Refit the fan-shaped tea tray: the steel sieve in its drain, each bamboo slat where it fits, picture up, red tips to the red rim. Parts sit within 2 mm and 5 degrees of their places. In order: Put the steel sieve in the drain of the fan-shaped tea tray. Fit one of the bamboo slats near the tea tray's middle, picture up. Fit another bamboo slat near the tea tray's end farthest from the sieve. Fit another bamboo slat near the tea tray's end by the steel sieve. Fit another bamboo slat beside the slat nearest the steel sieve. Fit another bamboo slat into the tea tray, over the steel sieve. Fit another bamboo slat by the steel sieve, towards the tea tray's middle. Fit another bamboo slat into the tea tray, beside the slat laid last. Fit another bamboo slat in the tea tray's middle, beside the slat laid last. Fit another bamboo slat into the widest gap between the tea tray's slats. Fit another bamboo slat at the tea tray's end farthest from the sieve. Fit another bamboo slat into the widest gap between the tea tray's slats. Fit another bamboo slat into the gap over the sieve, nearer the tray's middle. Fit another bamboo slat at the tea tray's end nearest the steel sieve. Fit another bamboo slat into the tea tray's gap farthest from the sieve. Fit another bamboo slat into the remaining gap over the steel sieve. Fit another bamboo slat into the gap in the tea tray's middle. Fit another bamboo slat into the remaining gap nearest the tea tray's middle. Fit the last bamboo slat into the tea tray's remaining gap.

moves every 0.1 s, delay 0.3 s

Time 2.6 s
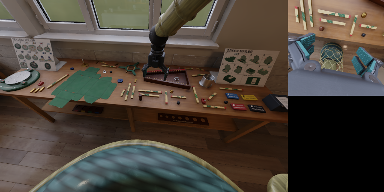C548 R517598378500600501597501475112e560465295 E515549

hold
B504500505
B514500517
B527501532
R499502503 B539502546
R498502503 B548502556
B554503563
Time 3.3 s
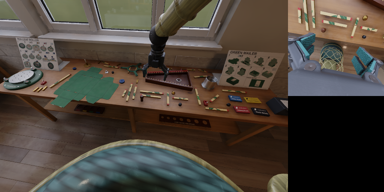C548 R517598378500600501597501475112e561465294 E515549

B557504568
B555503565
R498500500 B551503558
B543502550
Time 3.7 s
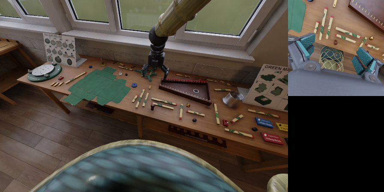C548 R516598378499600501597501475112e561465291 E515549

R500498498 B532501537
B519501522
R501498497
R501498497
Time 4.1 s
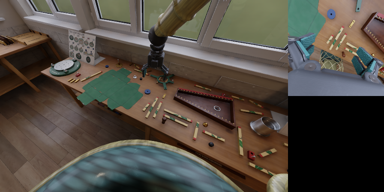C549 R516599378500600500597500475112e560465294 E515549

hold
hold
hold
R500500500
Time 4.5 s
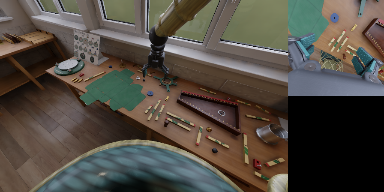C548 R517598378500600501597501475112e560465296 E515549

hold
hold
R497500509500502500460
R493500518500505500460
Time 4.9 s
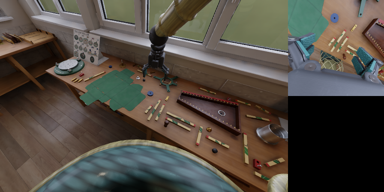C548 R517598378500600501597501475112e560465295 E515549

R489501528500508500460
R486502536500510500460
R483503544500513500460
R481505549500514500469
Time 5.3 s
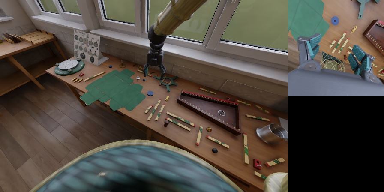C548 R514598385500600501595501468071e556468300 E515549

R480507551500515500500
R480509550501515500500e485534533
R481512549501515500500e500540538
R482515550501515500500e502545539
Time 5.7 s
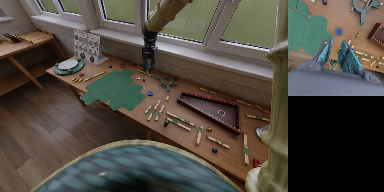C548 R506600406500600500586500449025e545479312 E515549

R482520549501515500500e499549538
R481524546501515500500e497553536
R483528543501515500500e499558535
R485533541501515500500e495561531
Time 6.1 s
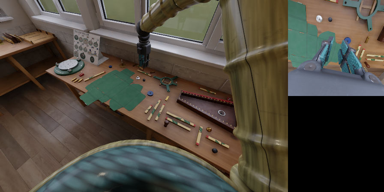C548 R497606428500600499572500431025e544499329 E515549

R487540536501515500500e491562527
R488545529501515500500e489560522
R491550522502515500500e489554516
R495551515502514499500e493550513
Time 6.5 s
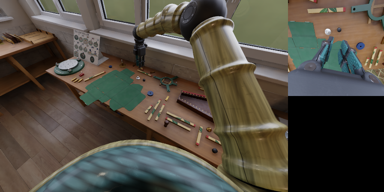C548 R491618444500600499557499418025e542519341 E515549

R497544508501512499500e496539508
R499535504501509500500e497526505
R500522501501505500500
R500513499
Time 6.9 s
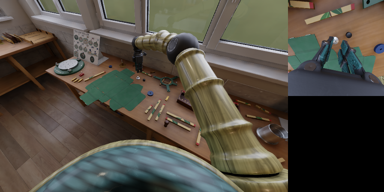C548 R488639452500600499538499407025e538545349 E515549

R500506500
hold
hold
hold
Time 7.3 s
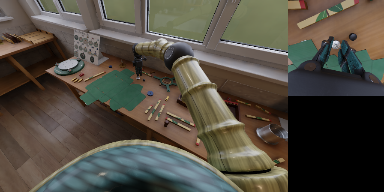C548 R488648453500600500531500405025e536553350 E515549

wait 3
R502502499
R503504499
R503507499
R502509499
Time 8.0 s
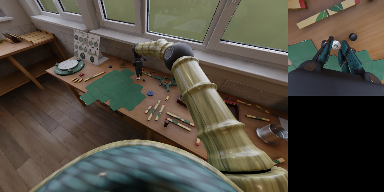C548 R488649453500600500532500405025e536553350 E515549

R501509500
R500508500
R500506500
R500503500
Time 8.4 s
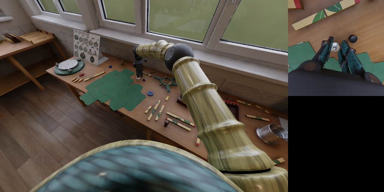C548 R489653453500600500532500405025e537555350 E515549

hold
R500500500500500500481
hold
hold
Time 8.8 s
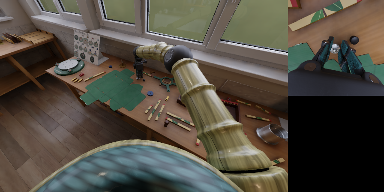C548 R489655453500600500532500405025e537556351 E515549

hold
R500498499
R500491499
R501481499
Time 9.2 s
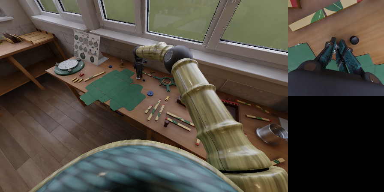C548 R489655453500600500532500405011e537556351 E515549

R506471497
R513466492500499500500e519466496
R525466485500496500500
R535471478499494501500
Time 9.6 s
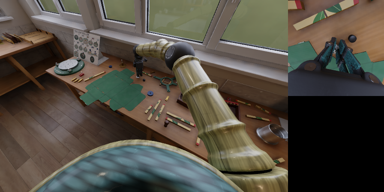C548 R489649452500600500532500405011e537553350 E515549

R541478473499494501500
R544485471499494500500
R546492471499494500500e543466485
R546496470499494500500e544473485
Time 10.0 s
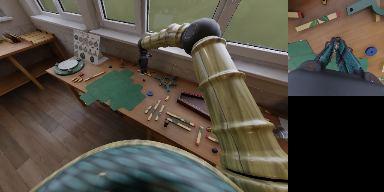C548 R501635445500600501537501407011e549534347 E515549

R547499470499494500500e542476484
R547499470499494500500e540478483
R546499471499494500500e539481483
R546500471499493500500e539484482
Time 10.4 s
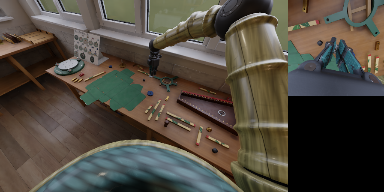C548 R521632432500600501546501411011e568517340 E515549

R546500471499493500500e538485480
R546500470499494500500e537487479
R546499470499494499500e537488478
R546500471499494499500e537489477
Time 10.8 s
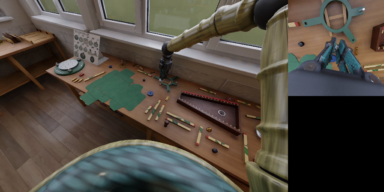C548 R542632420499600501555501416011e586508332 E515549

R546500471499494500500e536491477
R546500471499494500500e537492475
R545499471500494500500e536493473
R545500471500494500500e535495472
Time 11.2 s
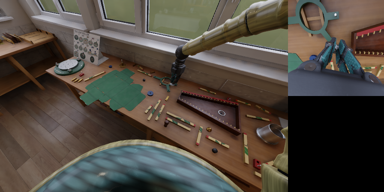C548 R563632407500600500562500422011e603502322 E515549

R545499471499494500500e534496471
R546499471499494499500e534497470
R545499471500494499500e533498469
R545500470499494500500e533500468
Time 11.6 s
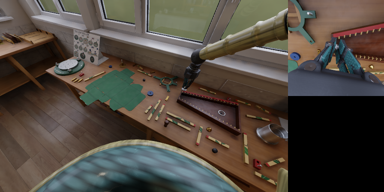C548 R583632394499600501570501428011e619499310 E515549

R545500471499493500500e532501466
R545500471500493500500e531503465
R545499471500494499500e530503464
R545500471499494499500e529505464
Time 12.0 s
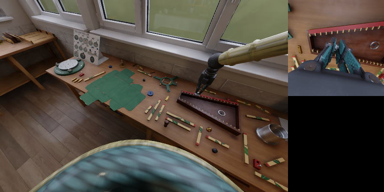C548 R604632381499600500576501435011e635498296 E515549

R544502471499494500500e527507464
R543505472499494500500e525509466
R538509476500495499500e521510472
R532514480500496499500e517512479
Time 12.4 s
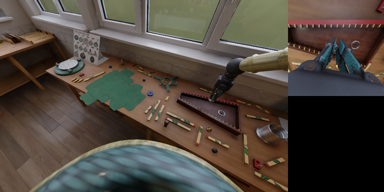C548 R627633367499600500583501444011e652501276 E515549

R524518485499496499500
R518521488499496500500
R510521493
R504519497
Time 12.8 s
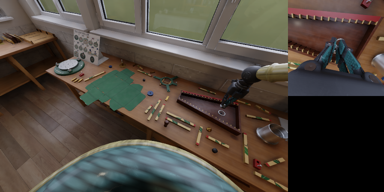C548 R640637359500600500586501450011e659505267 E515549

R501515499e502507506
R500511500e502506504
R500505500e501502502
Re500500501
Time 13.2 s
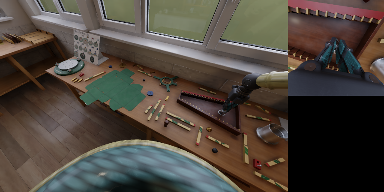C548 R645647356499600499588500452011e663511268 E515549

hold
hold
hold
hold
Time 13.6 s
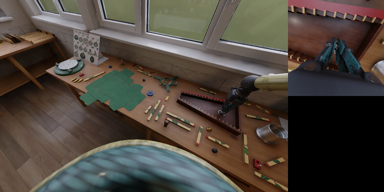C548 R645649356499600500588500452011e663511268 E515549

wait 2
R499503501
R499506503
R499505502
R499503501
R499502500
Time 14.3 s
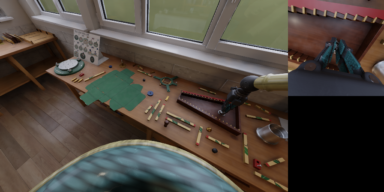C548 R645650357499600500588500452011e662512270 E515549

R499502500
hold
hold
hold
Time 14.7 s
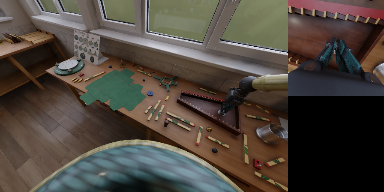C548 R645652357499600500588500452011e662512271 E515549

R500501500
R500503500
hold
R499501500500499500510
R499500500501499499508
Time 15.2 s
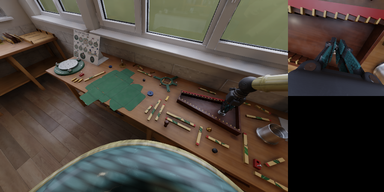C548 R645652357499600500588500452011e662513271 E515549

hold
R499499500500500500500
R500498500
R500490501e502499494
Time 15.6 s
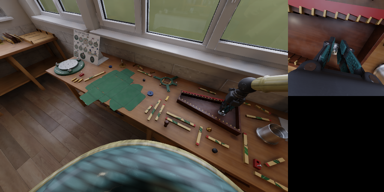C548 R644653357500600500588500453019e662512272 E515549

R499481503500499500500e501495491
R497477512501489499500e499495495
R495477524502478498500e499499502
R493483537503467497500e498505512
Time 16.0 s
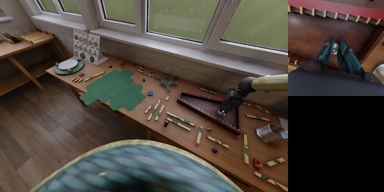C548 R645651357500600500588500453019e662512270 E515549

R493490545503460496500e496510522
R492496548503458495500e494514528
R491499550503458495500e493515530
R492501549503458494500e492516530
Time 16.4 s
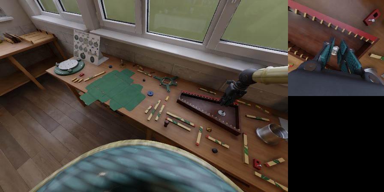C548 R643642367502600503598498482019e662512272 E515549

R493502546503460493500e491515529
R494505541502465494500e491515526
R495509535502470494500e492515524
R497515527502476495500e493516521
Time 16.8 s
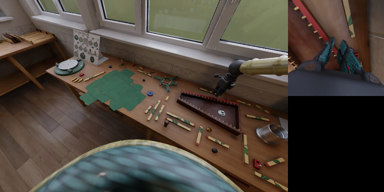C548 R639641388506599510589490545019e658519285 E515549

R498518521501482496500e495515517
R500519512501490498500
R501517506501497499500
R501511502
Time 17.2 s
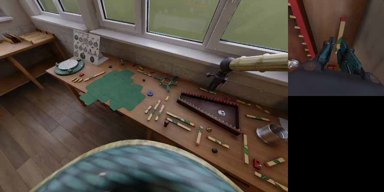C548 R637645404509598515558482579019e655525295 E515549

R500504501
hold
hold
hold
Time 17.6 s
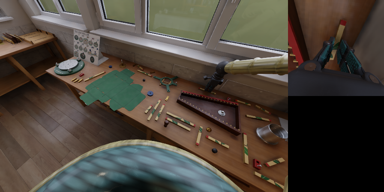C548 R637652408510598517550481584019e653530300 E515549

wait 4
R501503501500499500500
R501507501500498500500
R501508501
R500507501
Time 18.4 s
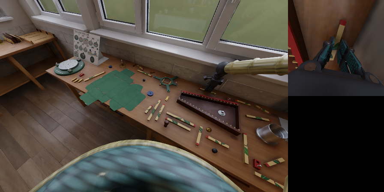C548 R637653408510598517550480584019e653531300 E515549

R500505501
R500503501
hold
R499500500500500500490
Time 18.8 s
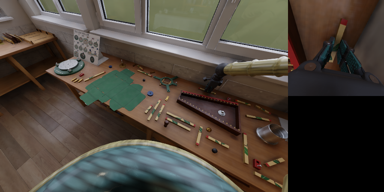C548 R638656408510598517549480585019e653533301 E515549

hold
hold
hold
R500498499500500500493
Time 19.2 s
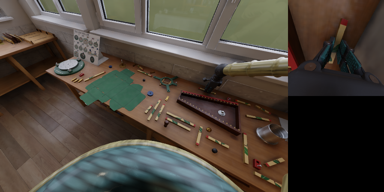C548 R638657408510598517549480585016e653533302 E515549

R499491498
R497482496e503492491
R493474491e504486486
R489470485500503500500e502479484
R482471477499519502500e495471488
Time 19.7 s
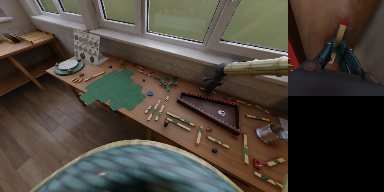C548 R637654408510598517549480585016e653532301 E515549

R476478470497535503500e489469493
R474486467497542502500e484470499
R473492467497544502500e480471502
R473495467497545501500e477472505
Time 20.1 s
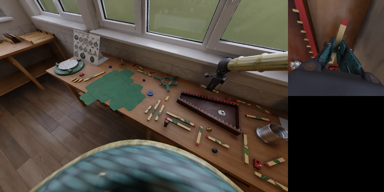C548 R632642400511598515565482574016e654522295 E515549

R474497467497545499500e475474507
R475499468498543498500e474475508
R477501470499540497500e473477509
R481502475499534497500e476482510
